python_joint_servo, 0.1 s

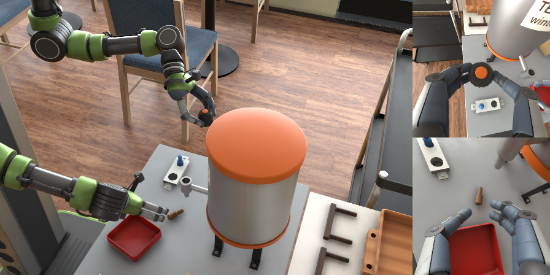R joints -7 -2 77 40 -84 5, 470 -42 68, 49 47 -73, 86 -41 31, 31, tips 0 -26 145, 12 24 147, -12 21 147. L joints 14 -9 106 56 -84 45, 535 190 235, 69 -18 -70, -25 -97 0, 32, tips 0 25 144, 12 -23 146, -12 -25 146. Torso joints 816. Camera 830 -702 1068, -22 68 -70, 95 31 0
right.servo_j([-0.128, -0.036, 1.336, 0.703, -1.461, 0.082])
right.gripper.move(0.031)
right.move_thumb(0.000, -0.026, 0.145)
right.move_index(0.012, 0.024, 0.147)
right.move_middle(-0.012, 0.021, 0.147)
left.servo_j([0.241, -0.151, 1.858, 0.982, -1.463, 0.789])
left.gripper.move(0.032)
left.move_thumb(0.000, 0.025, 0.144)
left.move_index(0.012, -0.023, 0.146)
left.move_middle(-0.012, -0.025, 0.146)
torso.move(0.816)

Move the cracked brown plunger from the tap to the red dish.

right.servo_j([-0.120, 0.075, 1.147, 0.742, -1.506, -0.016])
right.move_thumb(0.000, -0.025, 0.145)
right.move_index(0.012, 0.024, 0.146)
right.move_middle(-0.012, 0.022, 0.147)
left.servo_j([0.243, -0.155, 1.863, 0.983, -1.465, 0.788])
left.gripper.move(0.017)
left.move_thumb(0.000, -0.005, 0.131)
left.move_index(0.012, 0.001, 0.136)
left.move_middle(-0.012, 0.004, 0.134)
